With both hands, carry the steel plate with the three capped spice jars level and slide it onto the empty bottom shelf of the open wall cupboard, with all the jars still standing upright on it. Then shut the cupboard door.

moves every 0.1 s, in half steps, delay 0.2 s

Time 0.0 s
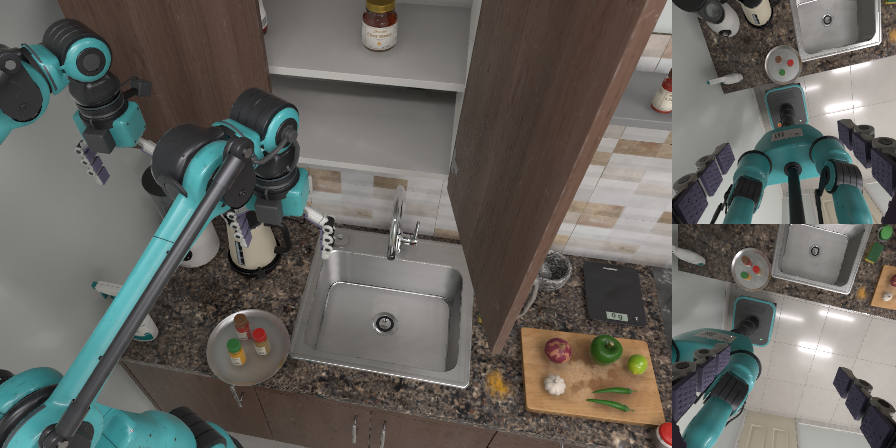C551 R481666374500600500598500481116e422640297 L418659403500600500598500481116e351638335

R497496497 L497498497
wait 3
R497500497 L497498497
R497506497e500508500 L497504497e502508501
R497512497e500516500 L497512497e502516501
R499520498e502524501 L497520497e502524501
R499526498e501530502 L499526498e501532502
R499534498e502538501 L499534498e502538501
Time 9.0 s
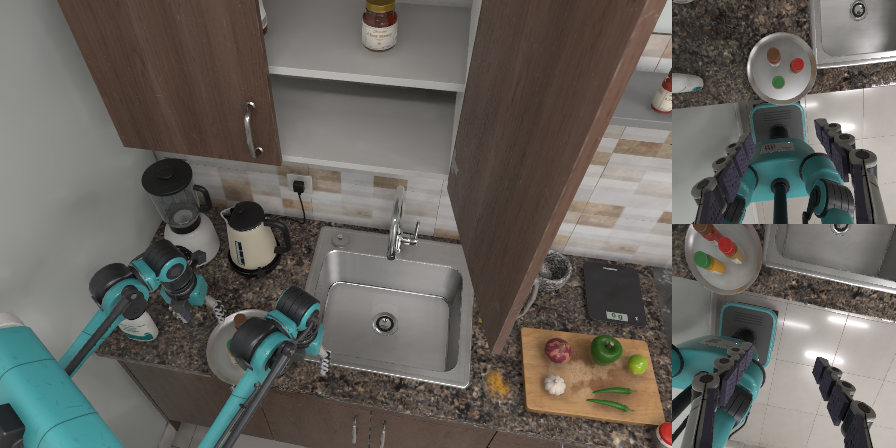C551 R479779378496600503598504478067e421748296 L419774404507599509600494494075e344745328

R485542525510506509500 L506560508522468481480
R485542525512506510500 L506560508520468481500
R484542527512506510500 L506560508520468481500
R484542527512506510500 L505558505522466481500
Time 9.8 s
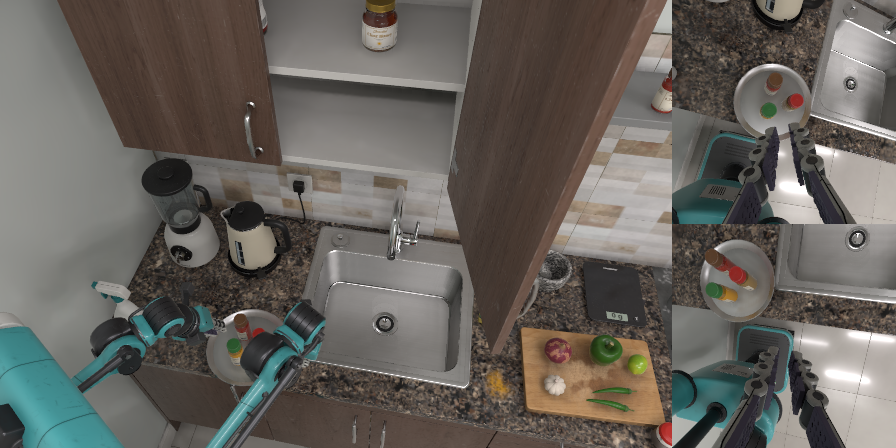C551 R474795387486598516594518473014e419749293 L422796407518590539591469529014e328749316

R484546527511508512500 L498560501519468483500
R484548529511508512500 L498560499522468481500
R484550529513508512500 L494560498522466481500
R484552529513508512500 L493560496521466483500
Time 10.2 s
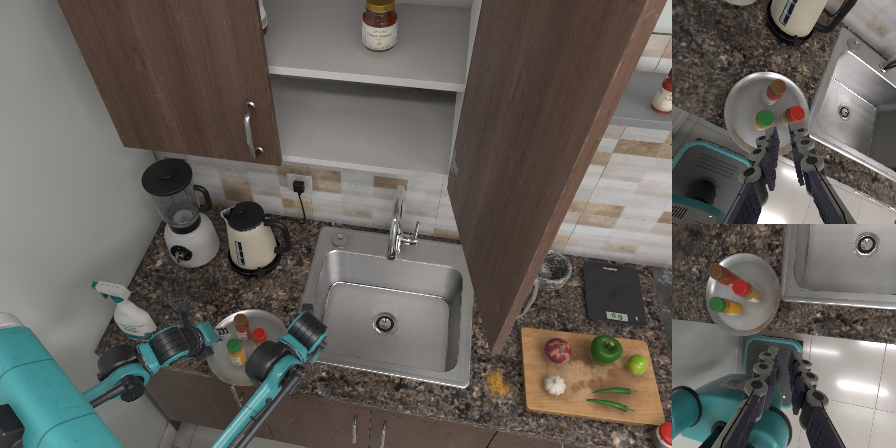C551 R471804392481595524592526470014e418749293 L422807409518583553580456541014e322750314

R483554531515508513500 L488560492519466483500
R481556532515508513500 L484562489519468483500
R480562534516510515500 L475562485520468481500
R479570536520512518500 L467564478520468481500
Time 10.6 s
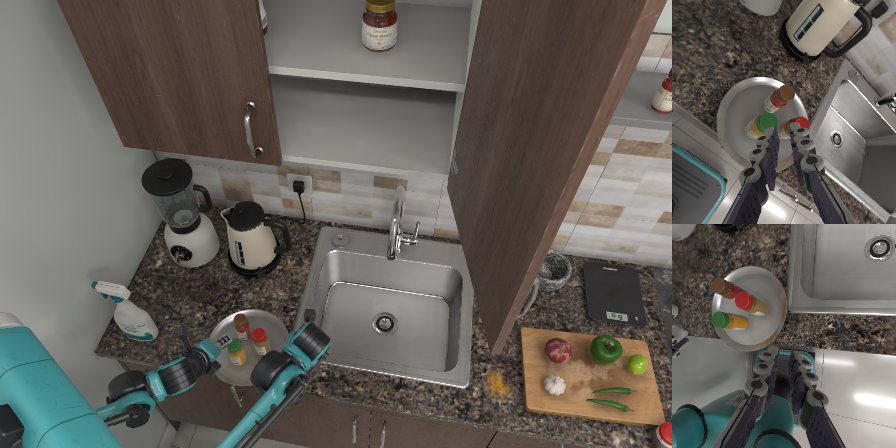C551 R469813398475591532588535468014e419749293 L421819408514573567565442549014e320751317

R478580540523514521500 L457566469519468483500
R478588541526516524500 L448568462516472486500
R478590540528516525500 L448566464512480489500
R482586534528518525500 L452566472506488493500
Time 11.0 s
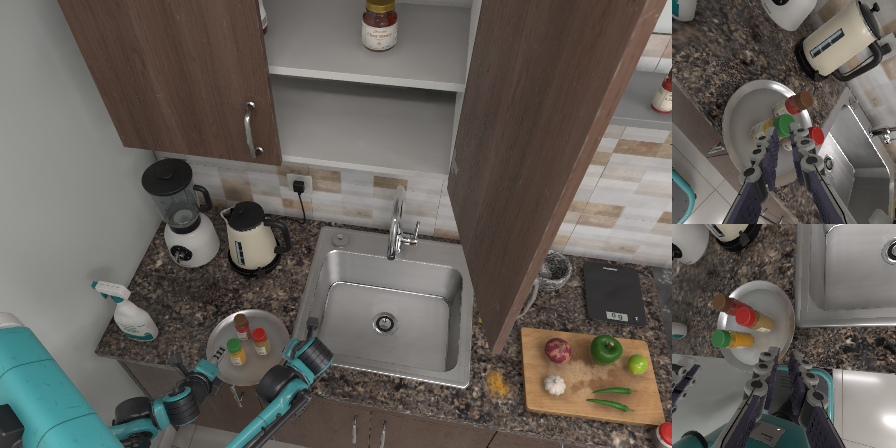C551 R465826404469584544582548467014e420748296 L416830405508562578548429552014e321750322

R485576525528516525500 L466562482
R489566518524516524500 L477558491498500501500
R493550510520512518500 L488548497495502503500
R494534507515508515500 L494534500495504503500
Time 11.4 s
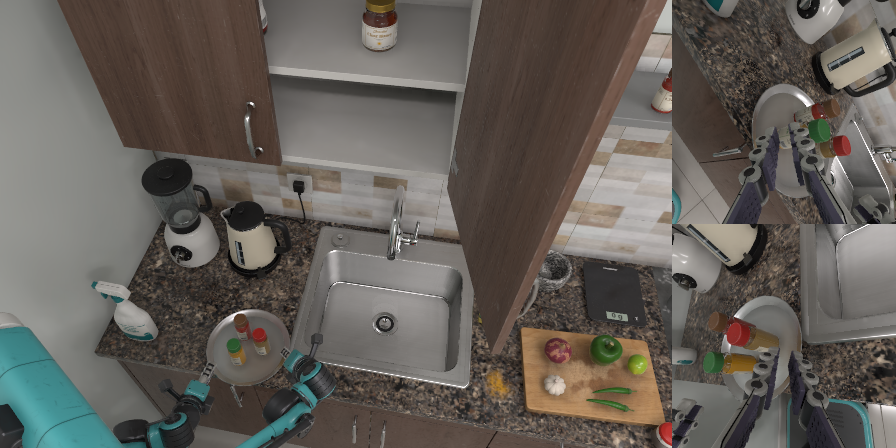C551 R462840411463572559571563469014e427746306 L409841400504557582540424551014e326748326

R496518501 L498518501
R498506499503502503500 L498506499
hold
hold
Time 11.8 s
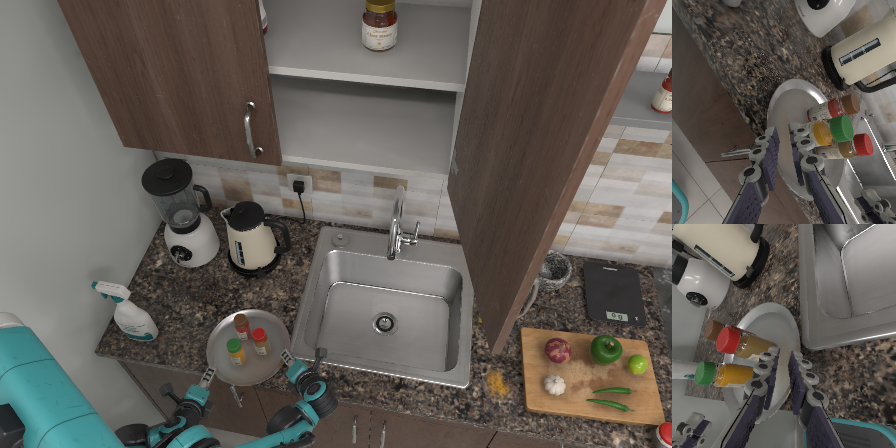C551 R461849413460559570561574473014e436745316 L407849400505558581541425552014e333746327

hold
hold
hold
R499496498
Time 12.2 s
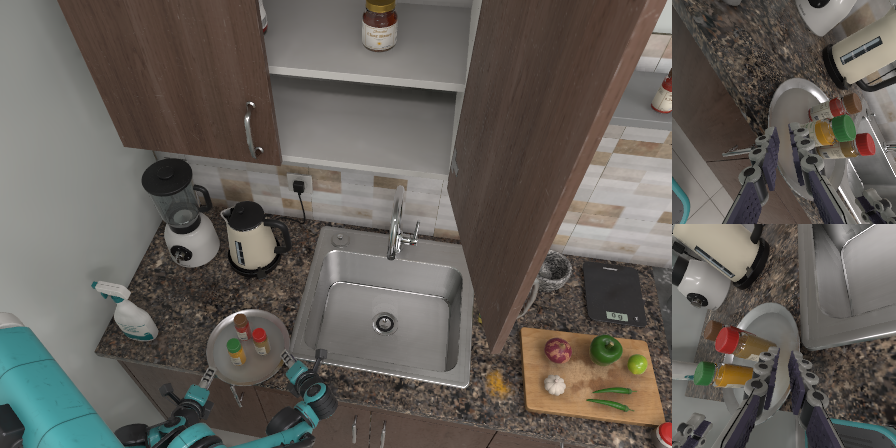C551 R461850413460559570561574473014e437745316 L407850400505559581542425552014e333746328

R497494497 L499496498
hold
hold
hold
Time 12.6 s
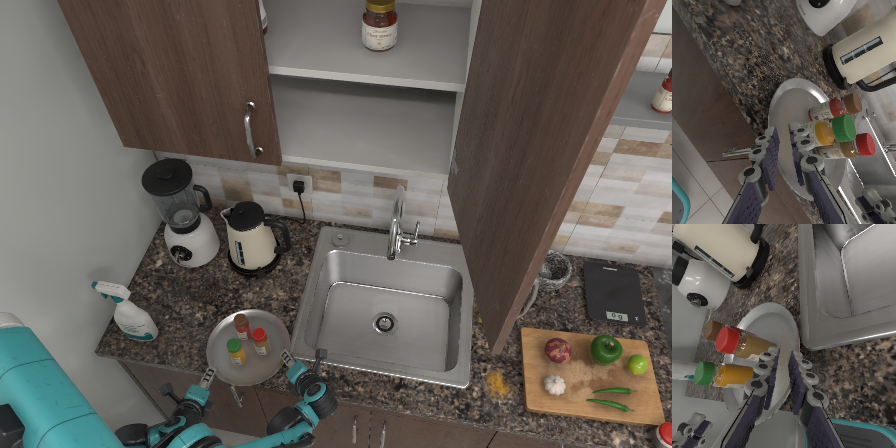C551 R461850413460559570561574472014e437745316 L407850400505559581542425552014e333746327

hold
hold
R498510499 L500510500
R498524501 L502522501
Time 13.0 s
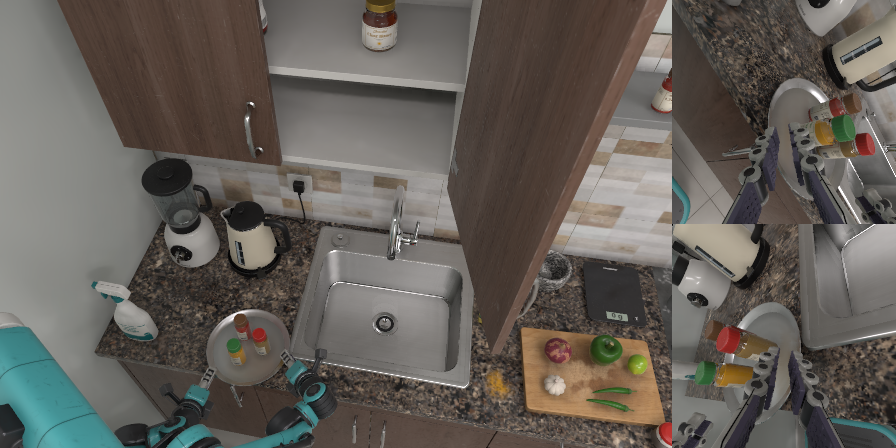C551 R461849413460559570561574472014e436745316 L407850400505559581542425552015e333746327

R495538503 L505536504
R493544502 L509542507
R489540503 L510540509
R484532504 L511532512
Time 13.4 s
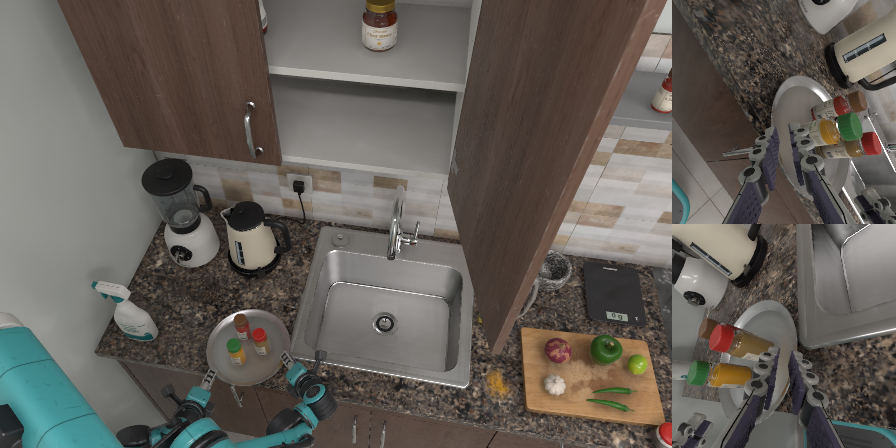C551 R460853413460559570561574473014e440745320 L407853401505559581542425552014e340745330

R482522505 L509522511
R479514507 L509514513
R482508505 L509508511
R486504504 L508506509
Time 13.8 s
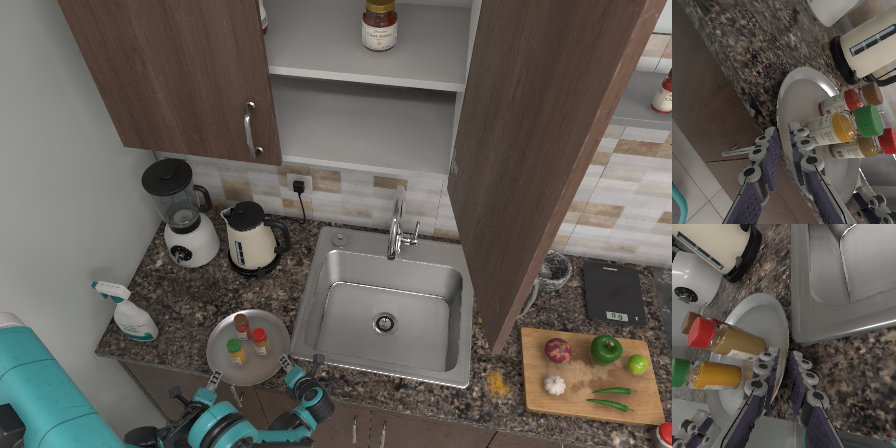C551 R459859414460559570561575473014e447746327 L409859402505559581542425552014e356745334

R491500502 L505502505
R494498500
hold
hold
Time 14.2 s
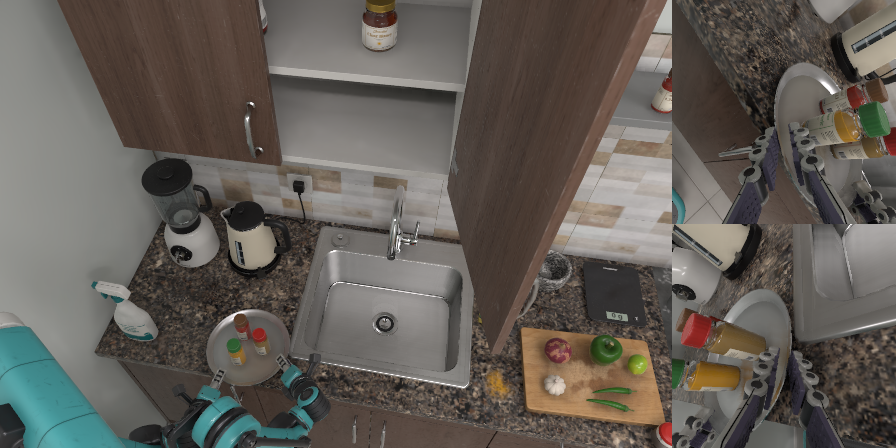C551 R456862415460559570561574472014e447747329 L411861405505559581542425552015e360746336

R498496499500500500486 L498496499500500500485
hold
hold
hold
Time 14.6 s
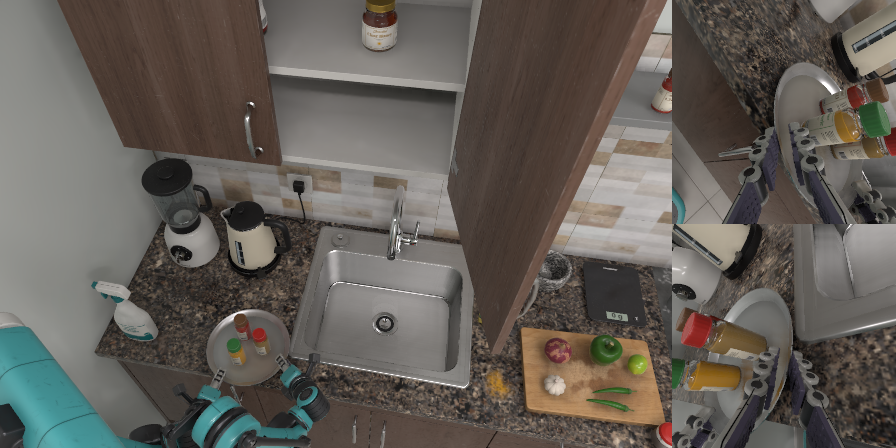C551 R456862415460559570561574472014e447747329 L411861405505559581542426552015e360746336

hold
R499498496
hold
hold
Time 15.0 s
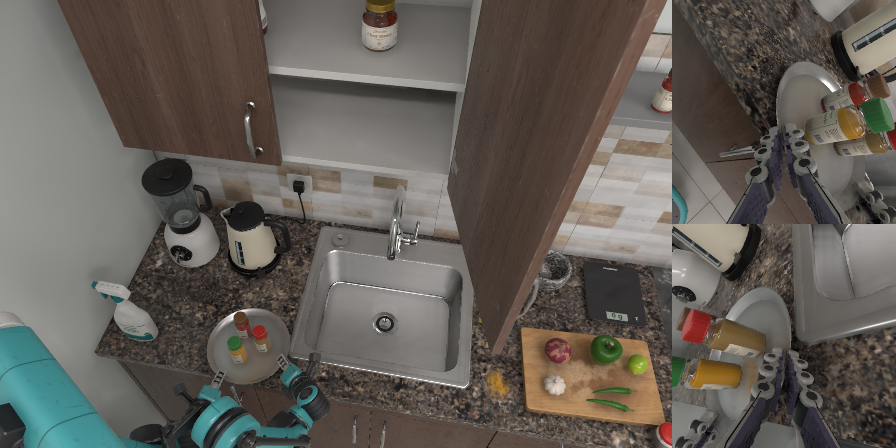C551 R456861416460559570560575471004e447747329 L411862405505559580543426552004e361746336

R499496496
R499490496e501494502 L496488499e502492501
R499482496e503484503 L496480499e502484501
R499472496e505474505 L496468499e504474501
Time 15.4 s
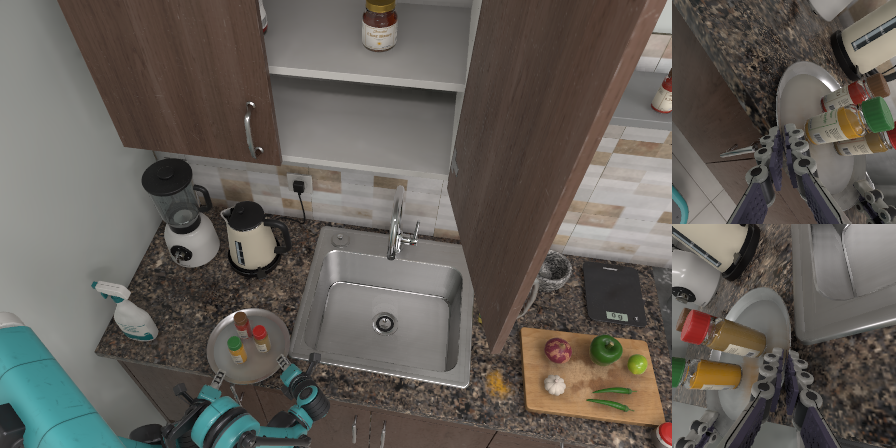C551 R456861416460559570559575471004e447747329 L411862405505559580543426552004e361746336

R499464496e505466505 L496460501e508466502
R499454496e503458505 L498450501e508458502
R499446498e500452500 L498442501e500452500
R499438498e494448492 L498434501e489448495
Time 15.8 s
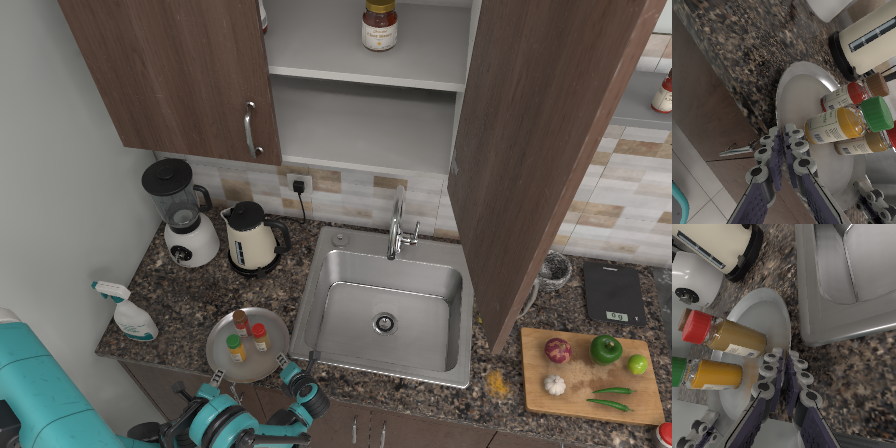C551 R456858416460559570559575471004e447743329 L411858404505560580543427552004e360742336

R499436496e493446490 L496432499e487448494
R499438496e494448492 L496434499e491448495
R499442496e499450498 L496438499e498450499
R499450496e505452505 L498444501e508452502
